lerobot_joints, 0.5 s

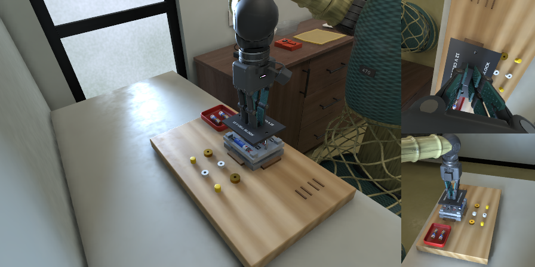R joints 120 14 70 93 -61 -78 -31, 710 122 143, 1 0 -100, 98 19 1, 13. Torso joints 478. Camera 982 591 504, -22 -77 -60, -93 35 -11
{"j1.pos": 120.4, "j2.pos": 14.0, "j3.pos": 70.0, "j4.pos": 92.7, "j5.pos": -61.0, "j6.pos": -78.1, "j7.pos": -30.7, "grip.pos": 12, "t1.pos": 477.7}

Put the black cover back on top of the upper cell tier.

{"j1.pos": 118.4, "j2.pos": 13.9, "j3.pos": 68.9, "j4.pos": 93.7, "j5.pos": -63.0, "j6.pos": -76.0, "j7.pos": -29.8, "grip.pos": 0, "t1.pos": 478.2}
